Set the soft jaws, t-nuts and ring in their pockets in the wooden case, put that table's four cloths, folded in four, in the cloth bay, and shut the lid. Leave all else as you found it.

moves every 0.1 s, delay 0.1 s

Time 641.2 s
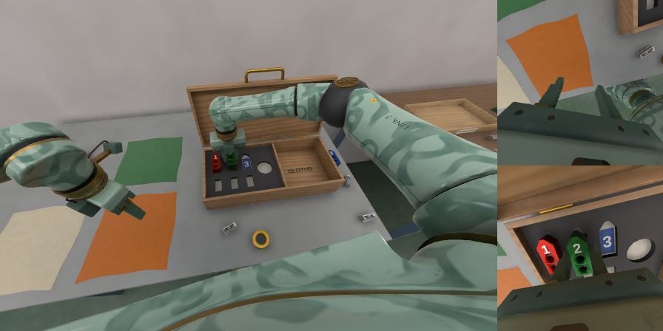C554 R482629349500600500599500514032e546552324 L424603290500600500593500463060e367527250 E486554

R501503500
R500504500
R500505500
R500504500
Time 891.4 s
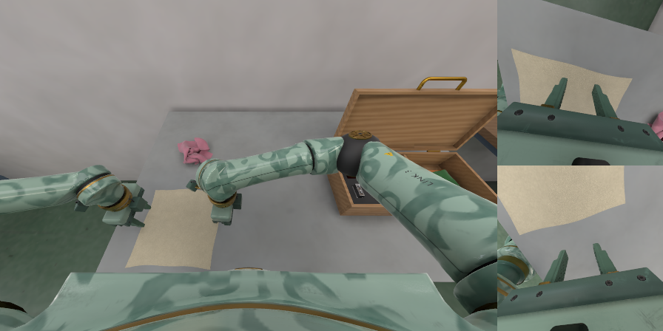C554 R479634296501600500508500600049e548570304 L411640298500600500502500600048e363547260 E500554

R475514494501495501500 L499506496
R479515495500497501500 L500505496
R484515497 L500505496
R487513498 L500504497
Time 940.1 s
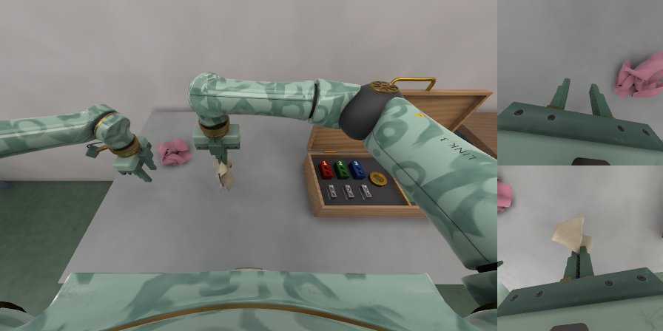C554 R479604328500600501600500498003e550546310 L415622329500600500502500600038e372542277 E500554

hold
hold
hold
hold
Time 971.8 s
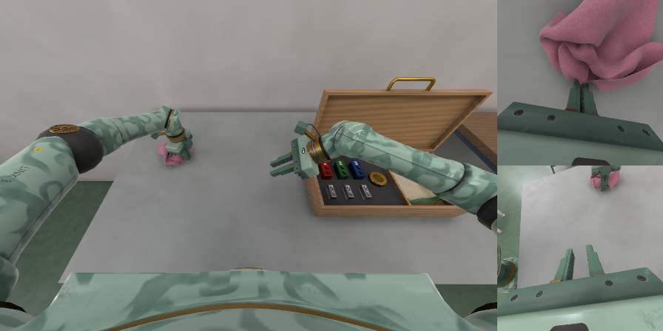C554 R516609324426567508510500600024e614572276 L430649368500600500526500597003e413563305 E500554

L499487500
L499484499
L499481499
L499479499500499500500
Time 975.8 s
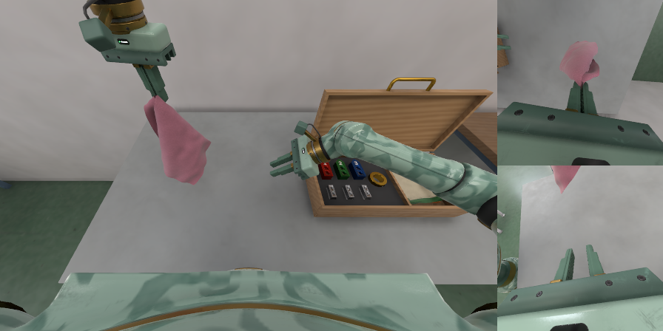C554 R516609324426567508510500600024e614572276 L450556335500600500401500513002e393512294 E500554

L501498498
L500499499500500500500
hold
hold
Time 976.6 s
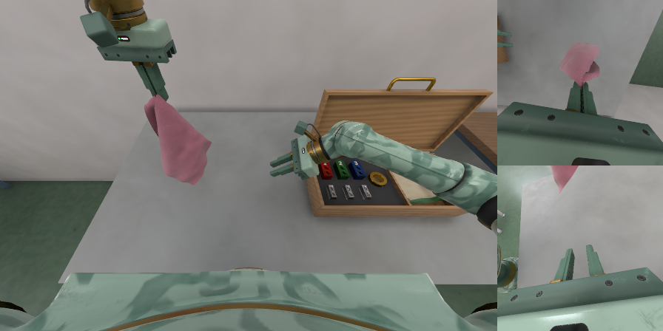C554 R516609324426567508510500600024e614572275 L451555334500600500401500510002e393512294 E500554

hold
hold
hold
hold
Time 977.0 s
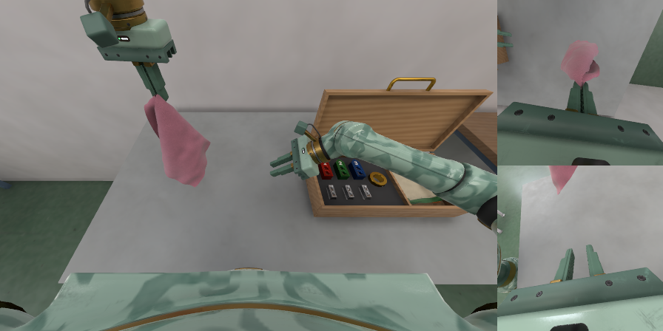C554 R516609324426567508510500600024e614572275 L451555334500600500401500510002e393512294 E500554

hold
hold
hold
hold
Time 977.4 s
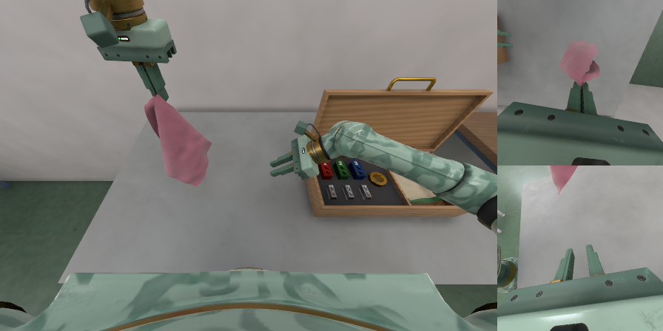C554 R516609324426567508510500600024e614572275 L451555334500600500401500510002e393512294 E500554

hold
hold
hold
hold
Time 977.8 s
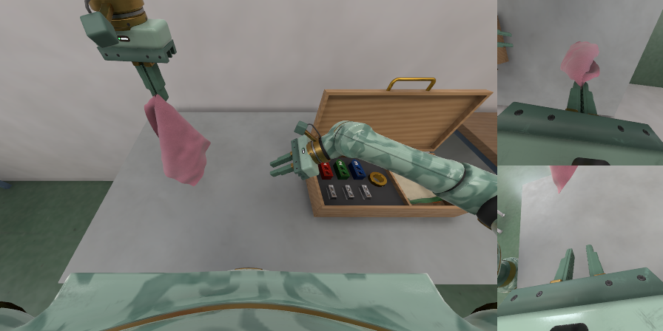C554 R516609324426567508510500600024e614572275 L451555334500600500401500510002e393512294 E500554

hold
hold
hold
hold
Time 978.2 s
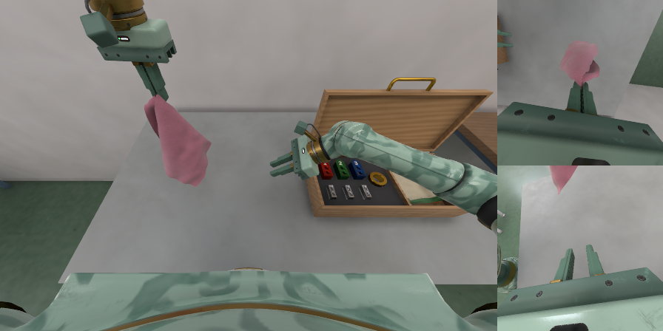C554 R516609324426567508510500600024e614572275 L451555334500600500401500510002e393512294 E500554

hold
L500499500501502499500
L500499500502504499500
L501499499503506499500
L501499499504509498500
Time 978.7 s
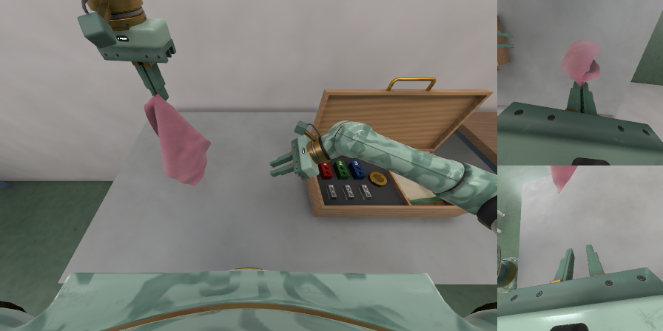C554 R516609324426567507510500600024e614572275 L451555334501600502401500514002e392512293 E500554

L501499500505511497500
L501499500505511497500
L501498500505512497500
L501498500505512497500
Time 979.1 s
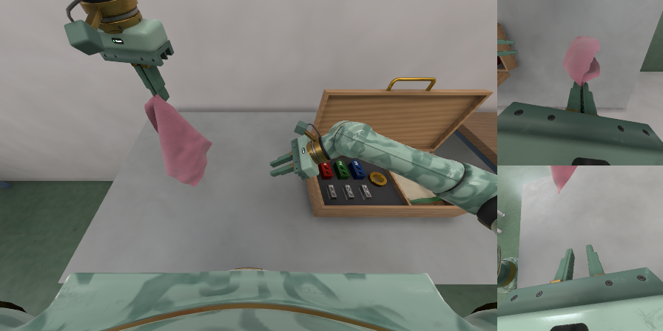C554 R516609324426567507510500600024e614572275 L452555335505600508404502529002e389514291 E500554

L501498500506512497500
L501499499506512497500
L502498499505512497500
L502498500505512497500
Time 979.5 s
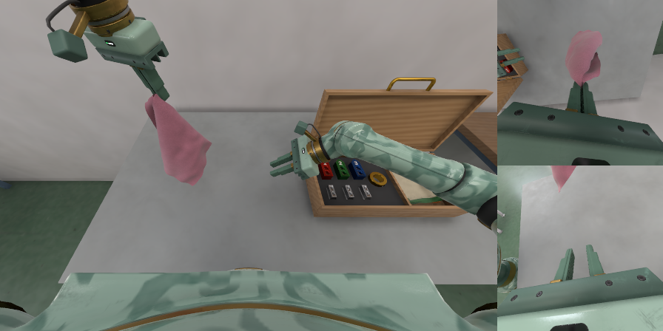C554 R516609324426567507510500600024e614572275 L452554335511598514410503544002e386515290 E500554

L502498500505512497500
L501499499505512497500
L501498499505512496500
L502498499506512496500
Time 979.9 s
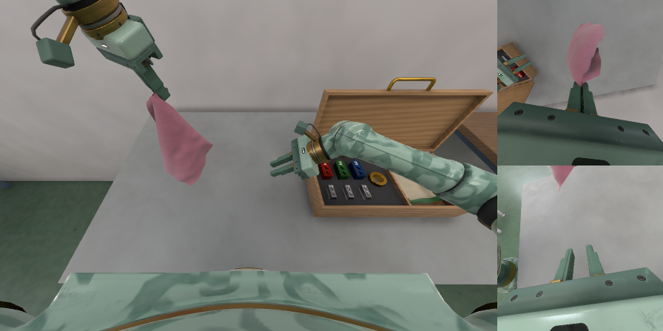C554 R516609324426567507510500600024e614572275 L453553335519596519421503561002e383518287 E500554

L502498499506512497500
L502498499505512497500
L501498500505512496500
L501498500505512496500
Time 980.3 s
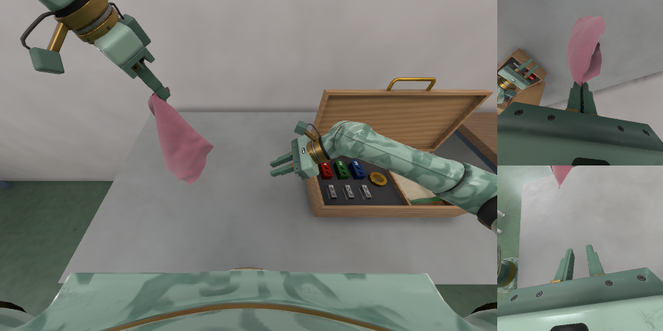C554 R516609324426567508510500600024e614572275 L453553334526594522432501573002e380520285 E500554

L501498500504512494500
L502499500503512493500
L502498500502511493500
L502499500502511493500
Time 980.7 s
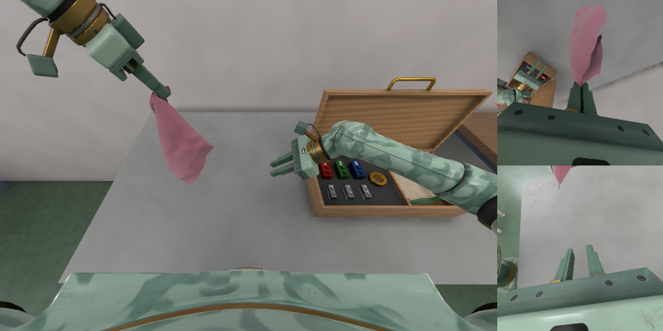C554 R516609324426567508510500600024e614572275 L454552335539590522447502585002e377525282 E500554

L502498500502511493500
L502498499502511493500
L502498499502511493500
L501498500503512493500
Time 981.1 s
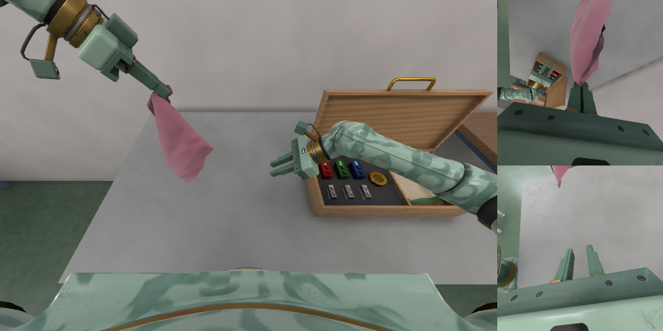C554 R516609324426567508510500600024e614572275 L455552335550585517462504592002e375528281 E500554

L501499500503512493500
L501498499502511493500
L502498499502511493500
L502498499502511493500
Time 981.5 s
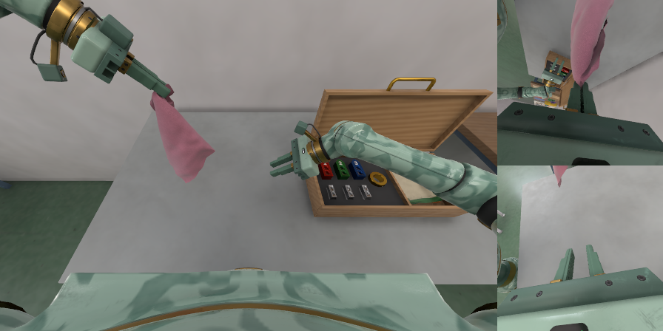C554 R516609324426567508510500600024e614572275 L455551335561578511478504598002e374531280 E500554

L501498499502512492500
L501498499502512492500
L501499499502510493500
L501499499502509495500
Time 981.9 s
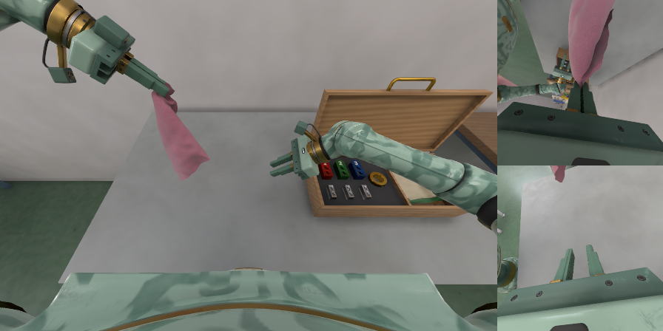C554 R516609324426567508510500600024e614572275 L456550335570571502495502600002e374534281 E500554

L501498499502507496500
L501499499501505497500
L500499499501503498500
hold
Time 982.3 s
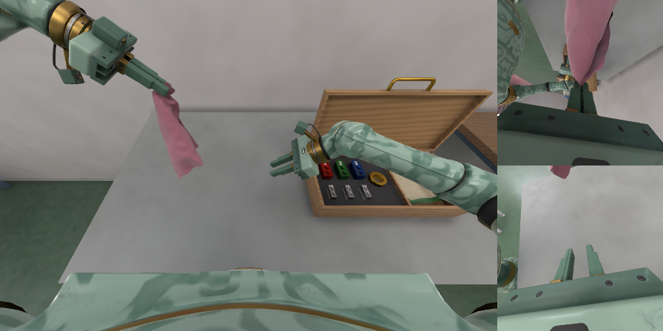C554 R516609324426567508510500600024e614572275 L456550334574567497505500600002e374535281 E500554

hold
hold
hold
hold
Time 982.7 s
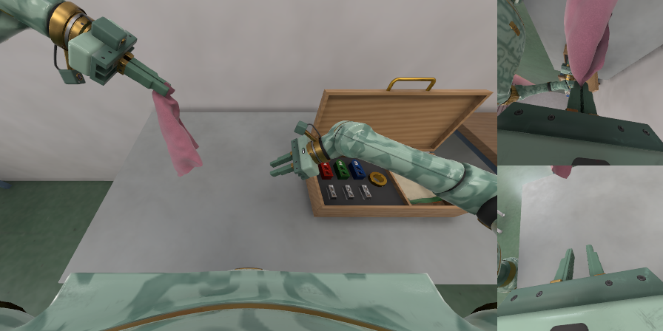C554 R516609324426567508510500600024e614572275 L456550334574567497505499600002e374535281 E500554

hold
hold
hold
hold
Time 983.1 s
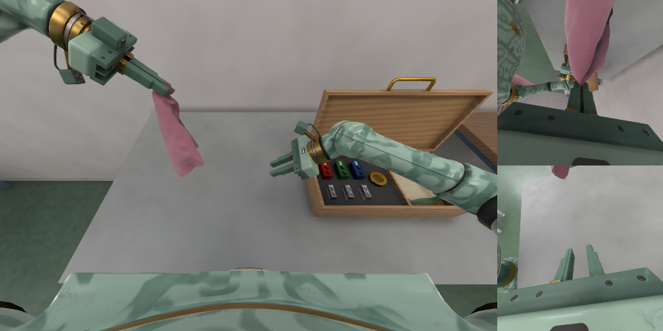C554 R516609324426567508510500600024e614572275 L456550334574567497505499600002e374535281 E500554

hold
hold
hold
hold
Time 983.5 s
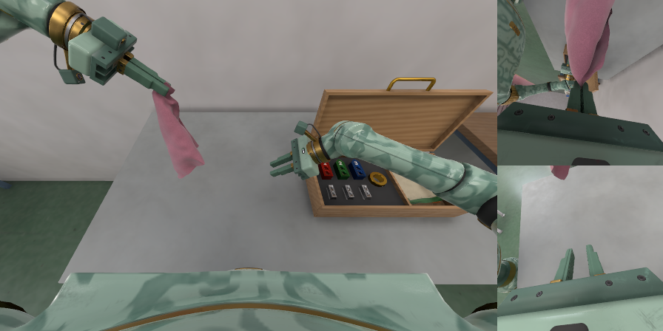C554 R516609324426567508510500600024e614572275 L456550334574567497505499600002e374535281 E500554

hold
hold
hold
hold
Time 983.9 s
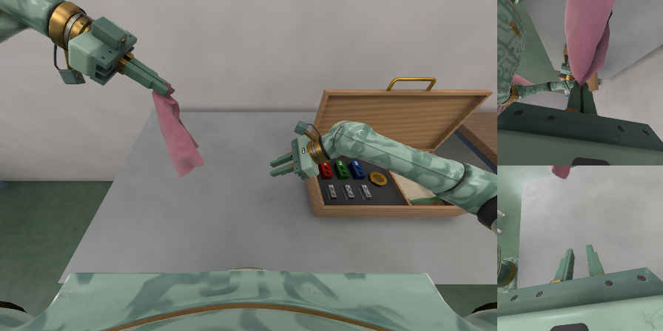C554 R516609324426567508510500600024e614572275 L456550334574567497505499600002e374535281 E500554

hold
hold
hold
R496499501500500502500
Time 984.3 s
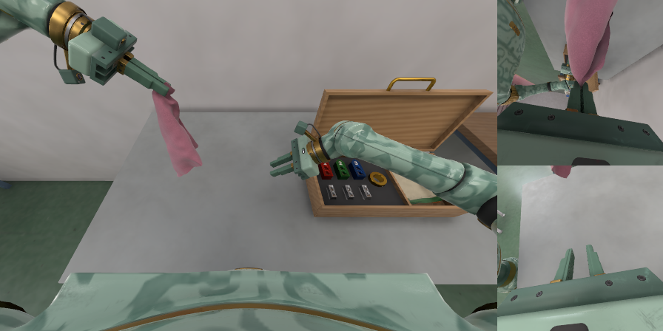C554 R516609324426567508510500600024e614572275 L456550334574567497505499600002e374535281 E500554

R490498502500499505500
R484497503500499508500
R480496504501499510500
R477495505501499513500
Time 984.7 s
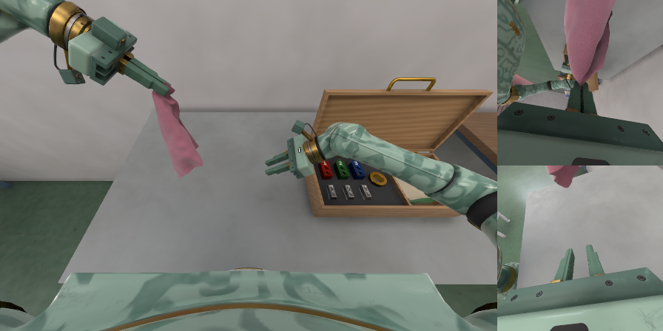C554 R510608326420559507509500600024e611576276 L456550334574567497505499600002e374535281 E500554

R475494505501498514500
R474494505501498514500
R473494506501498514500
R474494506500499515500
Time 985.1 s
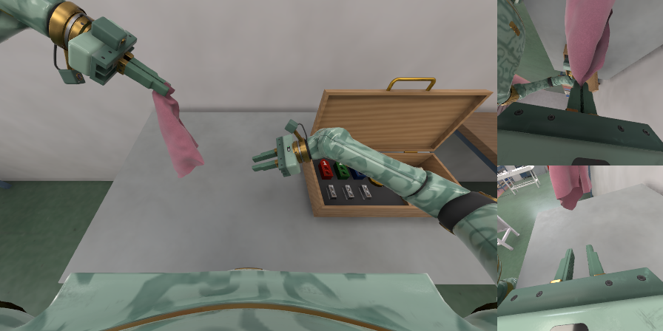C554 R501606328410544505506500600024e606582277 L456550334574567497505499600002e374535281 E500554

R474494505500499515500
R474494505501499514500
R475494506501498514500
R476494505501498513500
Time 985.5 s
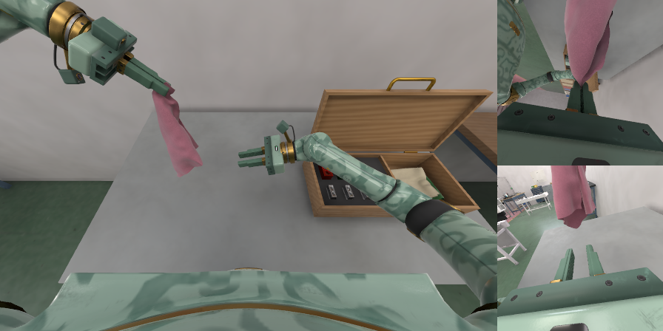C554 R489603331402522503503501600024e593593277 L456550334574567497505499600002e374535281 E500554

R479495504501499512500
R484496504501500510500
R489497502500500507500
R494498501
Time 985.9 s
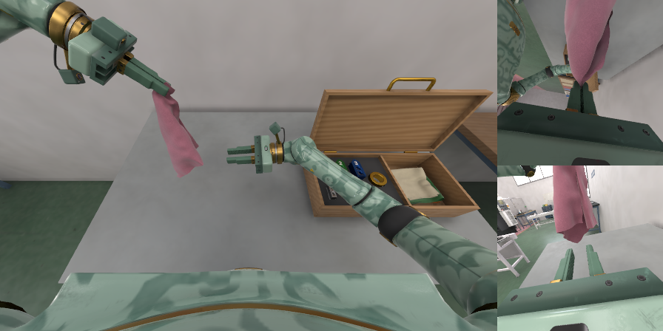C554 R482602333400509502501500600024e585598277 L456550334574567497505499600002e374535281 E500554

hold
hold
hold
R500498499498499501500 L500499499500501500500
R498497499495499502500 L500497499
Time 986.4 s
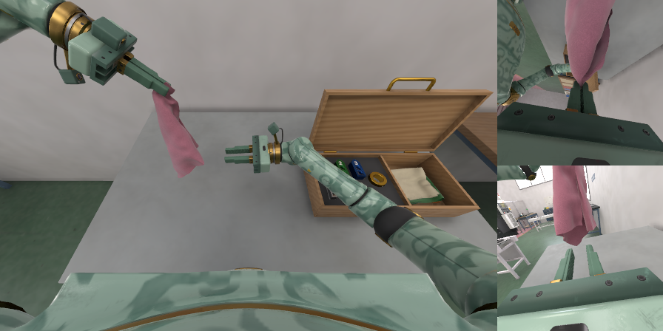C554 R481602333400507501501500600024e583599277 L456550334574567497505499600002e374535281 E500554

R497495499492498503500 L501495500500502500500
R496494498490498504503 L501494500
R495493498488498506500 L500493499500502500500
R495492498487497506500 L500493499500503500500
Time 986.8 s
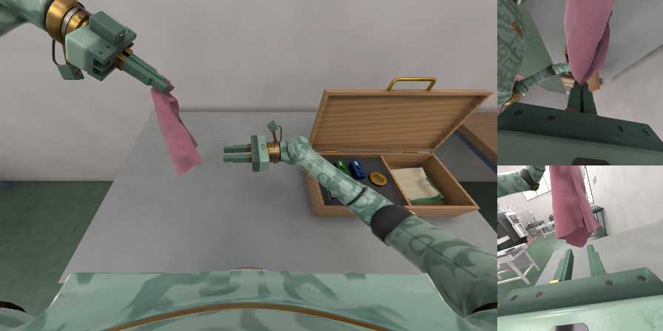C554 R479599332400500498498515599027e580599277 L456548334574567495508499600002e375534282 E500554

R495491497486497506500 L500492499
R495492498486497506500 L500492500500503500500
R495492498486497506500 L500492499500503500500
R495491498486497506503e488506497 L500492499500503500500
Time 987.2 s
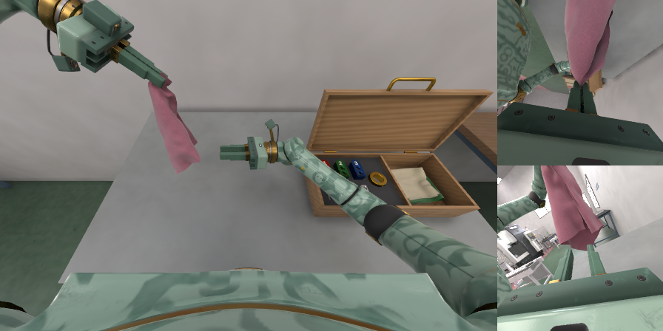C554 R477596332401490495491534594027e577600278 L456545334574567491512500599002e376533284 E500554

R494491498486498506500e485508494 L500492499
R494492498487498506500e484509493 L501492499500502500500
R495491498487497507500e484508493 L501492499500503500500
R495491499486497507500e483508493 L500492500500503501500
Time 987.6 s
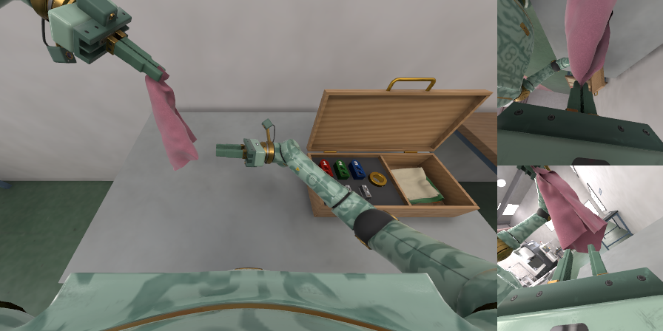C554 R475592331402479494484551584030e570603275 L456541334574567489515500599002e378531285 E500554

R495491500486497506500e484507493 L500493500500503501500
R495492499486497506503e484507492 L500492499500503500500
R495491498486497506500e484507491 L500492499
R495491498486498506504e483507490 L500492499500502500500
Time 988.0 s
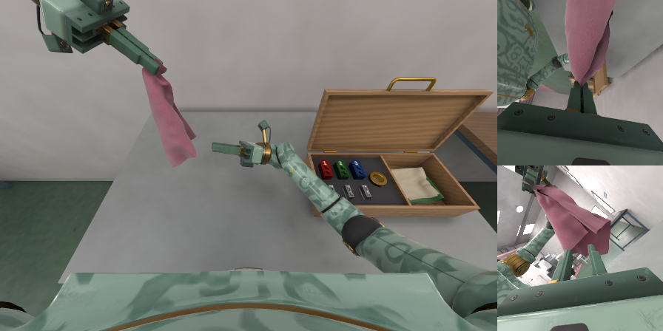C554 R473589331405469495475565572033e564606272 L456538334573567486519500598002e379529287 E500554

R495491499486498506500e483506490 L500493499500503500500
R496492499487497506500e483506490 L501492500500503500500
R496492500487497507500e482505490 L501492500500503500500
R495492500486497507500e483505490 L500492499500503500500
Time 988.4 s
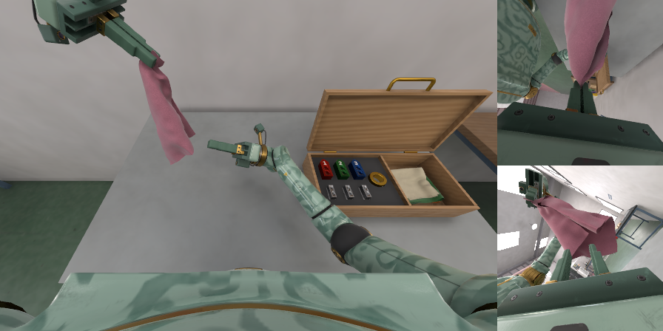C554 R471586331409460498466575556034e556608268 L456535334572567483523500597002e381527288 E500554

R495491499486497506500e487504491 L500492499500502500500
R495492499486498506504 L500492499500502500500
R495492500486498506500e489503491 L501492499500503500500
R496492500486497506500e486503489 L500492500500503500500
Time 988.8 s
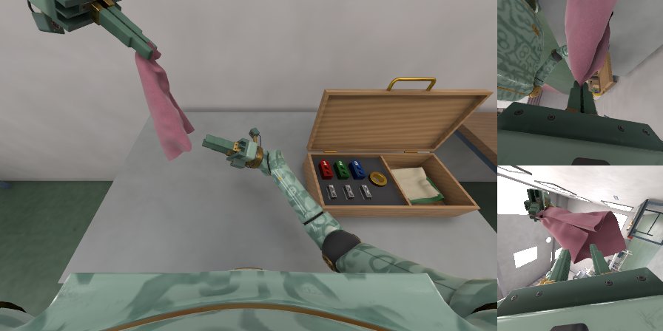C554 R469583331413451505457582538038e551610265 L456532334572567480526500596002e383526289 E500554

R496492500486497506500 L500492500500503500500
R495492499486497506500 L500492499
R496492499487498506500 L501493499500502500500
R497493499489498505500 L501494499500502500500
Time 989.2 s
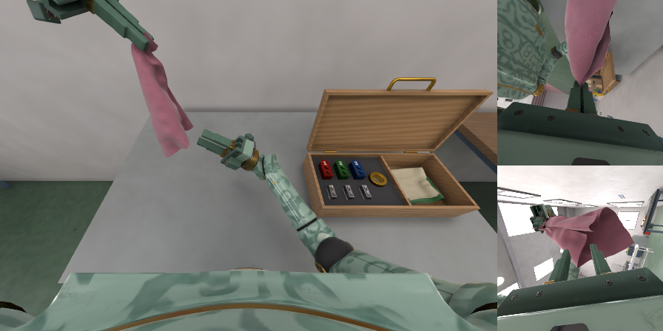C554 R467580331417446510449583522038e548611262 L456529334571567478529500596002e384524290 E500554

R497496500492498504500 L500495499500502500500
R498497500494499503500 L500496499
R499498500 L500498500
R500498499499500501500
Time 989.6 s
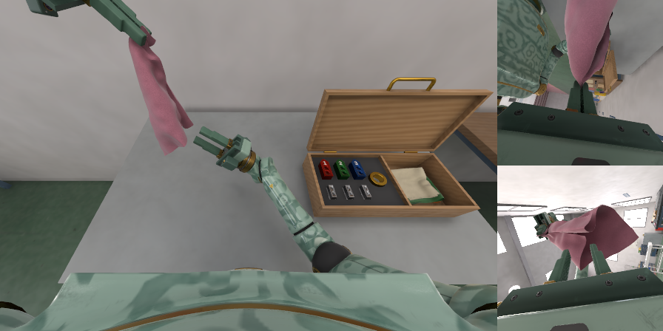C554 R466578331419443515444582511038e546611260 L456527334571567477531500595002e385523291 E500554

hold
R500500500
hold
hold
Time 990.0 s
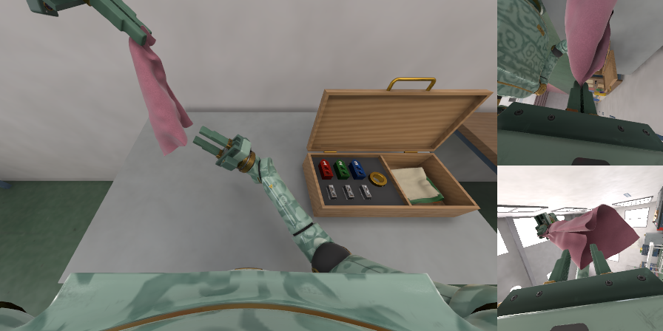C554 R466578331420442515443582511038e545611259 L456527334571567477531500595002e385523291 E500554

hold
L500499499
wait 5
R497497500
R493495501
R490493501
